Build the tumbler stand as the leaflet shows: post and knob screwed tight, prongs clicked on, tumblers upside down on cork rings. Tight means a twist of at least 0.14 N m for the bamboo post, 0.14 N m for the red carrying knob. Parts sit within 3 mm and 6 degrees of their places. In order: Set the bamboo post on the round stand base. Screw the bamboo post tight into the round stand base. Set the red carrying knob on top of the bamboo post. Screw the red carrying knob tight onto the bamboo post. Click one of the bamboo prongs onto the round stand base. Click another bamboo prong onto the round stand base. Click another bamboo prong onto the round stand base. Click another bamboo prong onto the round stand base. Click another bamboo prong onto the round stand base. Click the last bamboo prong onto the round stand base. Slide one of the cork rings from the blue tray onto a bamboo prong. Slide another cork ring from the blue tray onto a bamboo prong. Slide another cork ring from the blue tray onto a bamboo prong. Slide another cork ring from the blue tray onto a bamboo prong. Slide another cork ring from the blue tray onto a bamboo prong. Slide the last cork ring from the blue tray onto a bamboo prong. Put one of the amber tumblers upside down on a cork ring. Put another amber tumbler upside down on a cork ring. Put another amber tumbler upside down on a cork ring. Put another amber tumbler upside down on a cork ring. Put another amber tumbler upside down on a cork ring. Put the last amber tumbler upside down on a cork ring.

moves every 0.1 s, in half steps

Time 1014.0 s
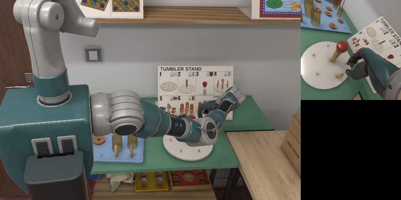C535 R569711518496600499428498570016t515529624i523560626m507560625r490542557l478542551e545661435

R396480573499458498500t500494500i500510499r500499504l500498504
R377498560502454499500t500498500r500498504l501498506
R370502533502450499500r500499505
R370506491502450499500l501499504
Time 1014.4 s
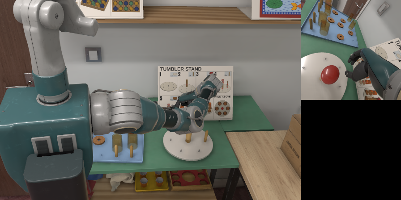C535 R543711530498600498409499542028t515525624i523568625m507568626r490540563l479539558e536660448

R371504459502452499500r500501503
R378508431502458499500r500500502
R386508417500462500500
R391508407501462502500
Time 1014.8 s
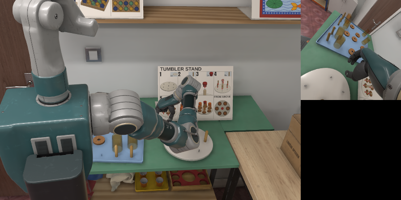C535 R519712516500600500401500513028t515526624i523568625m507568626r490540566l479539559e533672438

R393508406501460502500
R393508406500460500500e506524445
R393510406500462500500e511514452
R397510407499466503500
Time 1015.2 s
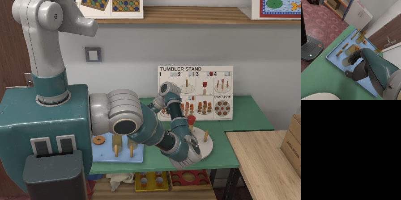C535 R497714497501600501401501485028t515526624i523568625m507568626r490540566l479539559e533679427

R401512412499470503500
R424520434499472503500
R451526458498476501500
R478518480498486501500
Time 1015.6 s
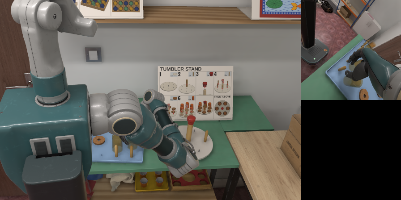C535 R483719486501600500406501467028t515526624i523568625m507568626r490540566l479539559e531682422

R493506492
hold
hold
hold
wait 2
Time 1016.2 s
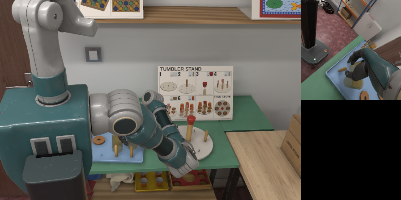C535 R483719485500600500406500466028t515526624i523568625m507568626r490540566l479539559e530683421

R499500498
R500500500
R500500500
R499500498
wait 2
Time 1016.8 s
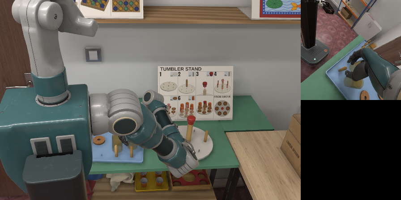C535 R484719486500600500406500466028t515526624i523568625m507568626r490540566l479539559e530683422

R499522496
R501544496
R501546496
R501532497
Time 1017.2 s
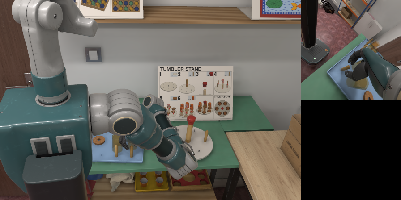C535 R484726485500600500406500466028t515526624i523568625m507568626r490540566l479539559e530684420

hold
R497504497
hold
hold
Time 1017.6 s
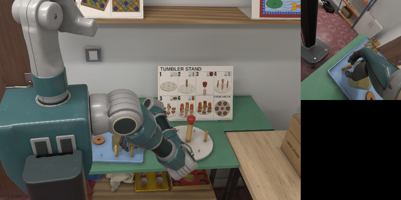C535 R484728485500600500406500466028t515526624i523568625m507568626r490540566l479539559e529684420

hold
R499500498t500505500i501496500m500494500
R497502499
Rt500505500i500496500m500494500
Rt500504500i500495500m500494500
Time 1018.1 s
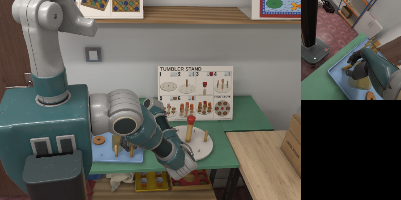C535 R484728486500600500406500466017t515531624i524564625m507562626r490540566l479539559e529684420

Rt500504500i500495500m500494500
Rt500504500i500495500m500494500
Rt500505500i500495500m500494500
Rt500505500i500495500m500494500
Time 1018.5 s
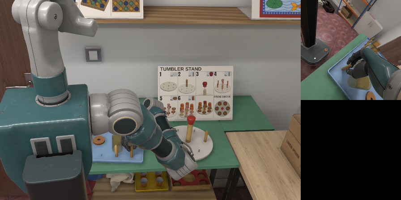C535 R484728486500600500406500466008t515534625i524559626m507555626r490540566l479539559e529684420

Rt500501500i500499500m499498499
R499498496t500506498i499498499m499497498r500500499
R499492496t501512496i498496498m499496497r500500497l500501498
R499482496t501514495i498494497m500495497l501500497
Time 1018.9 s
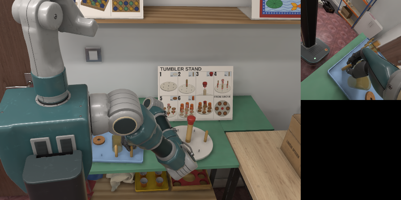C535 R484727485500600500406500466005t515536624i524559626m506553625r490540564l479539558e529684420

R499470498r500500497l501501497
R499462498i499491497m500495498r500500497l501501497
R497464499r500500497
R497472499r500500497l500500498
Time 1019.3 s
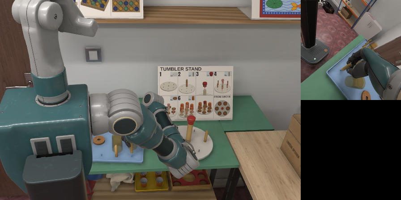C535 R484721485500600500406500466003t515537624i525559626m506551624r490540561l479540555e531683421

R497484499i498490497m500498499r500500497l500500498
hold
R499498496r500501498l500501498
hold
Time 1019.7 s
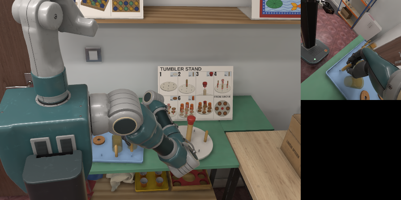C535 R484719485500600500406500466003t515537624i525559626m506551624r490541558l479541552e531682421

R502496499500502500500
R517488513500516500500r499501499l500501499
R538478529498532501500
R566480549496540501500e510490505
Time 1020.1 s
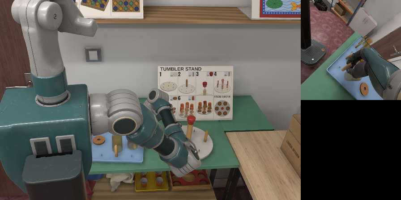C535 R489716490499600499402499480003t515537624i525559626m506551624r490541557l478542551e532681421

R587488565496540501500i497490496m500499500r500501499
R596494574497542503500
R599498577497546503500
R601498575497548503500
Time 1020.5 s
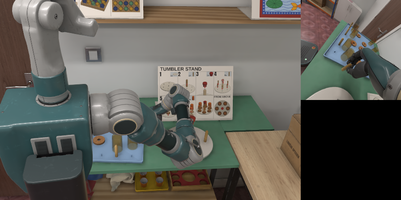C535 R509716505495600496401496512003t515537624i524559626m506551624r490542556l478542551e534678426

R602496574497548503500
R602496574497546503500
R601498575499546503500
R596500572500542500500
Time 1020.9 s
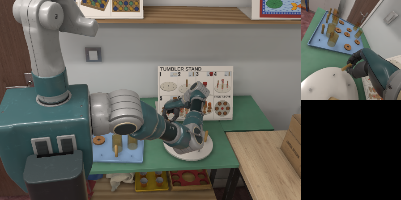C535 R531715521490599496410493543003t515537624i524559626m506551624r490542556l478542551e535671436

R589504566501538497500
R563510548501534497500
R536518525501528497500
R513516506503516497500
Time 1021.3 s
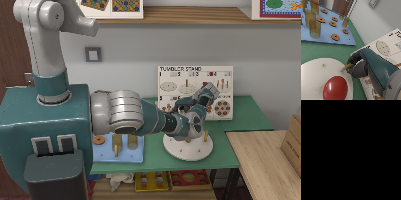C535 R543718530489599498422493562003t515537624i524559626m506551624r490542556l478542551e535665445

hold
R497498497501502497500i498489496m500500501r500501499
hold
hold
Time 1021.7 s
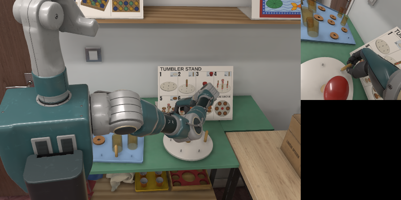C535 R543719530491600498423494563003t515537624i524559625m506551625r490543556l478542551e535665444

hold
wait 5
R496498495
hold
R496496495
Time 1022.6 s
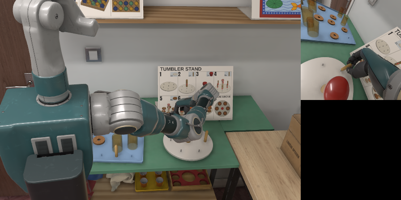C535 R543719530491600498423494563003t515537624i524559625m506551625r490543556l478542551e535666444

hold
hold
R498504494508500499500
R497510492514500497500
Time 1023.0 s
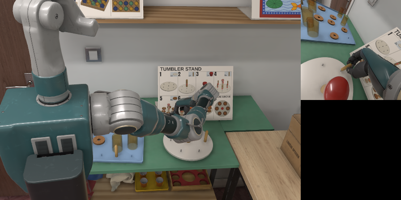C535 R543719531491600500423492563003t515537624i524559625m506551625r490543556l478542551e535666443

R497512492512500498500
R499508496
R497510499i497488496
R497512497
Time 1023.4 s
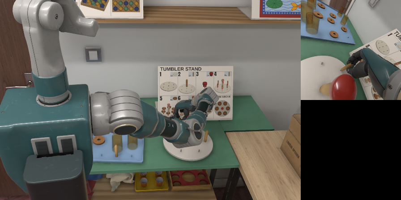C535 R543721530492599506423490563003t515537624i524559626m506551625r490543556l478542551e535669441

R496508495
hold
hold
R497504497
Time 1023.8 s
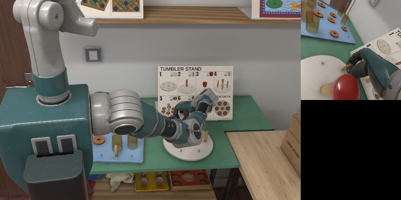C535 R543723530492599506423490563003t515537624i523559626m506551625r490543556l478542551e535669441

R497512497
R497514497
R499510496
R499506496i498489496m500501500
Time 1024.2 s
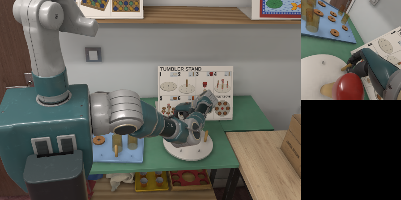C535 R543725530491599506423490563003t515537624i523559626m506551625r490543556l478542551e534669441

R499508496
hold
hold
R497502497
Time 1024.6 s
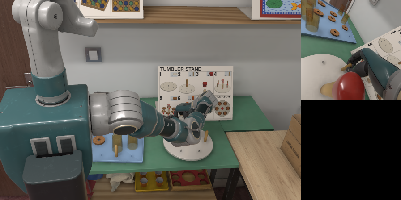C535 R543725530491599506423490563003t515537624i523559626m506551625r490543556l478542551e534669442

R497498497
R497496497
R497494497
R496492495
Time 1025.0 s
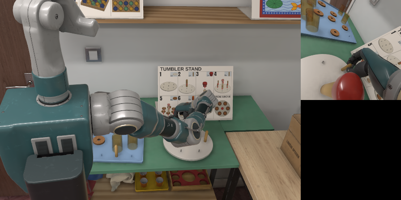C535 R543725530492600505423490563003t515537624i523559626m506551625r490543556l478542551e534669442

hold
R497494497
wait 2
Rt501508498i499491497
R497492497t500503499i500497499
R497470497t500499500i500501500
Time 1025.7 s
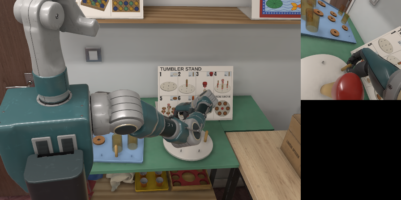C535 R543725530492599505423490563004t515536624i524559626m506551625r490543556l478542551e534669441

R494444494500498500500i499502500m500502500
R471428485499490498500t500499500i499502500m500502500
R443434476499484498500t500496500i500505500m500508500r500499502l500499501
R410456466501482497500t500489500i500509500m500515500r500498506l500499503
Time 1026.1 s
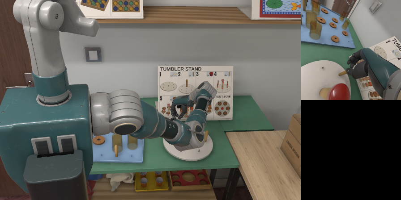C535 R537712528492600505419491558009t515534624i523561626m506554625r490543556l478542551e536670437

R384480458502482495500t500492500i500507500r500499504l500499503
R371498452502482495500i500504500r500497504l501498505
R369504453501482496500r500499505l500500503
R371506454501482496500l500500503
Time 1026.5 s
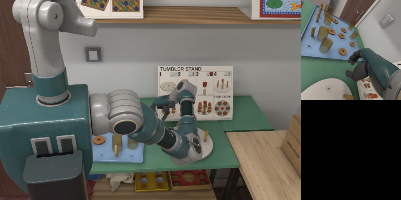C535 R513710520496600506412493547026t515526624i523568626m506567625r490540562l478539556e533678428

R371506454502482495500l500500502
R371506452503482497500r500500502l500500502e466532480
R371506452503482497500e461532486
R369504453503482497500r500500501l501500501e459528493
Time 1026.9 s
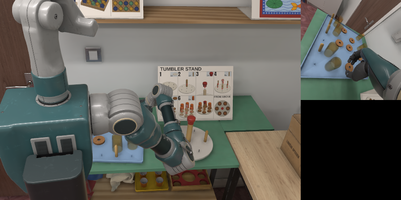C535 R486712510498600508407496535027t515526624i523568626m506568625r490540566l478540558e527684424

R371504452502482495500l501499501e459526498
R371504452502482495500
R371506454505482496500
R371506454505482496500
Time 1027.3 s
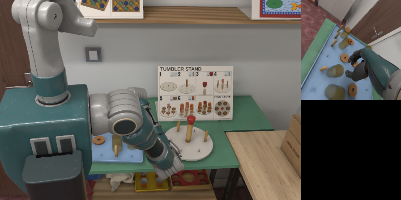C535 R460713501501600510403499523027t515526624i523568626m506568625r490540566l479539559e518689424

R371504452505482496500e439522509
R371504452504484499500e431522509
R371504452502484499500e429518510
R376506455500484500500e428514513
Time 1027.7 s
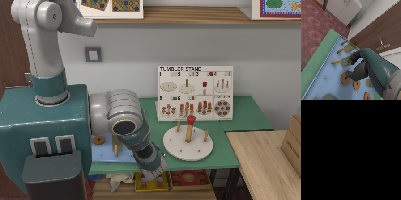C535 R433714492502599512401500511027t515526624i523568626m506568625r490540566l479539559e504694426

R383508456500486500500e429512508
R410518466501488502500
R441524476501488502500
R474518488
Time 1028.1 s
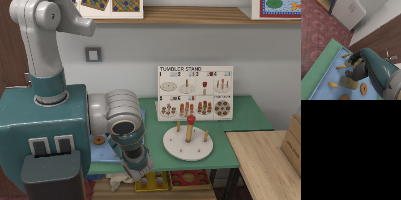C535 R414718485501599512400501502027t515526624i523568626m506568625r490540566l479539559e493695428

R492506494
hold
hold
hold
hold
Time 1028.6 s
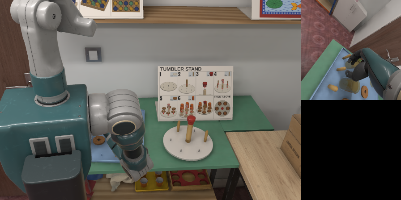C535 R413719485500599512400500501027t515526624i523568626m506568625r490540566l479539559e492696427

hold
R500500500
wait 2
R499500498
hold
R499504496
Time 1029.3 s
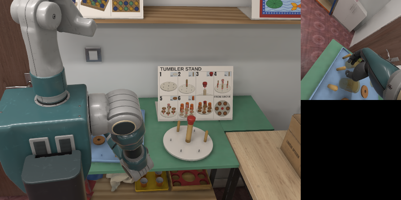C535 R413719485500599512400500501027t515526624i523568626m506568625r490540566l479539559e492695428

R501524496
R501542496
R501544496
R499534496
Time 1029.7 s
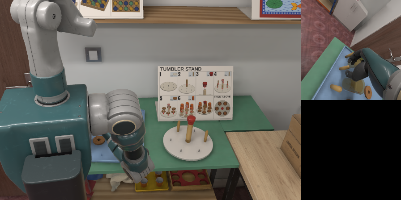C535 R414725485500599512400500501027t515526624i523568626m506568625r490540566l479539559e493696425

R499518498
hold
hold
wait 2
R497500497t500504500i500494500m500496500
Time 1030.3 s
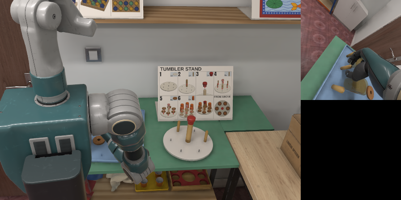C535 R414728485500599512400500501027t515526624i523568626m506567625r490540566l479539559e493696425

R497502497
Rt500504500i500494499m500496500
R499500498500498500500t500504500i500494499m500495500
Ri500495500
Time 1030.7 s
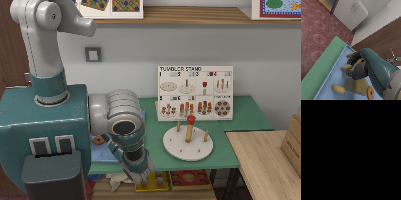C535 R414728485500599512400500500014t515531624i523560625m506562625r490540566l479539559e493696425

Rt500504500m500495500
Rt500504500i500496500m500495500
Rt500504500i500495500m500495500
Rt500499500i500499500m500495500
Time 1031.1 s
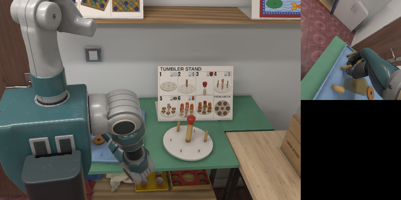C535 R414728485500599512400500500008t515534625i524557626m506556626r490540566l479539559e493696425

Rt500502499i500498499m500500499
R499492496t501508498i499497499m500499499r500500499l500500499
R499484496t502513496i499495498m500497498r500500497l500500497
R497470499t501510497l501500497
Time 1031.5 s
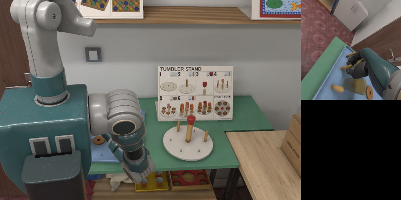C535 R414726485500599512400500500006t515535624i524557626m506556625r490540564l479539558e493696425

R497462499i499494498r500500497
R497464499t501509498m500495498r500500497l501501498
R499472496l500500498
R499484496t501510497r500500497l500500498
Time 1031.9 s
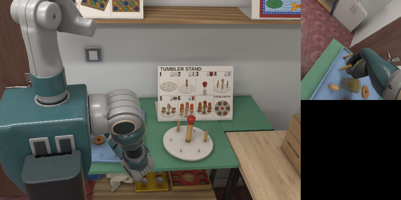C535 R413719485500599512400500500006t515535624i524556626m506556625r490540561l479540555e493695428

Rr500500497l500500498
Ri499494498l500501498
Rr500501497l500501498
R499494498500502500500
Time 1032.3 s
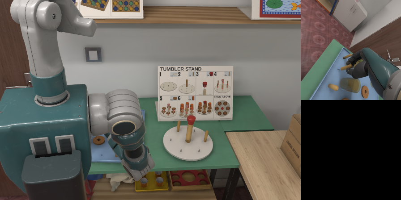C535 R414719485500599512400500500006t515535624i524556626m506556625r491540558l479540552e493695428

R506466498500508500500e494500500
R516438497500514500500r499501499l500501499
R550430493500522500500
R590442490499528498500t501511497i498493498r499501499
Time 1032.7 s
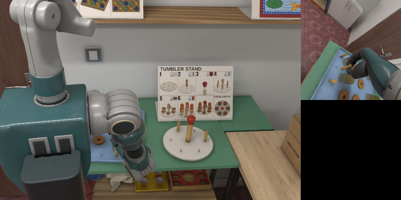C535 R421708484501599512401499512006t515535624i524556626m506556625r490541557l478541551e495695427

R618468486499528498500t501512496i498493497m499494497r500502499e575498454
R629494486498526501500e582496439
R631508486498524501500e587490429
R631510486497522499500t502512496m500495498e586482425
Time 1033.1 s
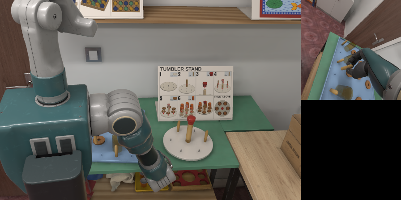C535 R448706482502599511405499530005t515536624i524556625m506556625r490543556l478541551e511694415

R629510486497522499500e579476423
R629512486497524499500e572472422
R629510486499524498500e565468420
R631510486499524498500e555466421
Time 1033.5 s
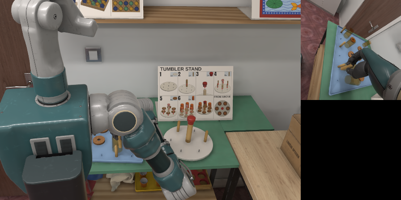C535 R475708479504599509411499545005t515536624i524556625m506556625r490543556l478541551e526689399

R631510486498522501500e544468425
R631510486498522501500e530470430
R629510486499522498500
R629510488499522498500
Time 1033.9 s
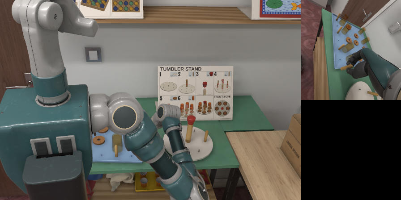C535 R503710477505600508419499559005t515536624i524556625m506556625r490543556l478541551e533683385

R631510492498522501500
R630510496498522501500e513484476
R629510505499522498500e511488494
R626510515499524498500
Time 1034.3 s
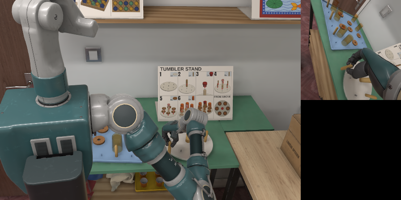C535 R530712477505600506430499571005t515536624i524556625m506556625r490543556l478541551e537679379

R625510530499526498500
R620510545499528498500
R614510559499524498500
R601512564499520498500
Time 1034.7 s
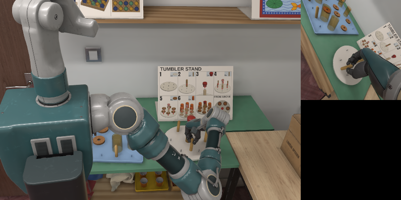C535 R556715487505600505444499583005t515536624i524556625m506556625r490543556l478541551e542676388

R574518552501518497500
R545524533501516497500
R517518511
hold
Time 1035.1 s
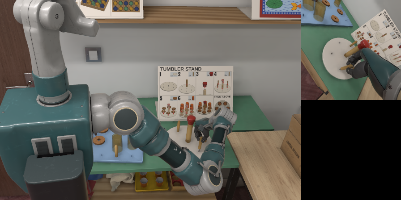C535 R565719493506600504451499587005t515536624i524556625m506556625r490543556l478541551e544675396

R497498499
hold
hold
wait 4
R498506501
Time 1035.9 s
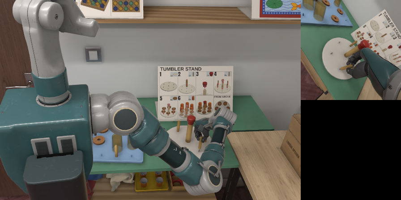C535 R565719493507600504451499587005t515536624i524556625m506556625r490543556l478541551e544675396

R499512503
R498512501
R497510499
R497510499
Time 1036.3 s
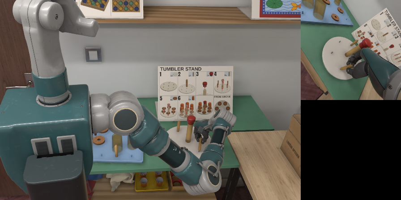C535 R565722493507600504451499587005t515536624i524556625m506556625r490543556l478541551e543676397

R497512499
hold
hold
hold
R497506497
